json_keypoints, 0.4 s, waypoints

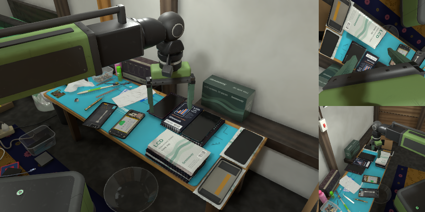R 325 -546 153, 0 0 -100, 0 100 0, 110. Camera -300 -461 635, 79 -6 -61, -10 -99 -3
{"arm": {"points": [324.7, -545.4, 273.0, 324.8, -610.6, 153.1, 324.8, -480.6, 152.9]}}

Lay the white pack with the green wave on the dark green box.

{"arm": {"points": [324.6, -545.4, 217.9, 324.6, -610.6, 98.0, 324.6, -480.6, 97.8]}}
